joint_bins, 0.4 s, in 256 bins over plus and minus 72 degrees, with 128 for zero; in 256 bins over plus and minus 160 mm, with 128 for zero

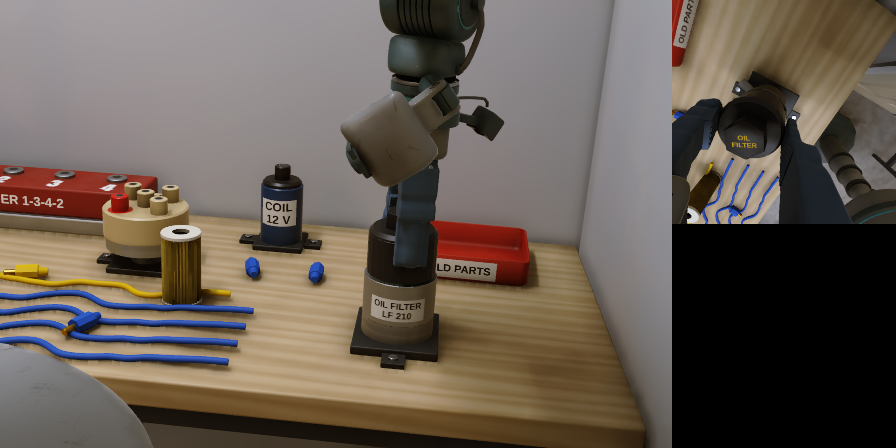R joints 26 45 94 1 41 -128, 564 -257 111, 0 1 -100, -98 -19 0, 71. Torso joints 254. Camera -271 -270 429, 94 10 -33, 12 -99 4

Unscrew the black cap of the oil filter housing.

130 131 122 128 131 66 174 128
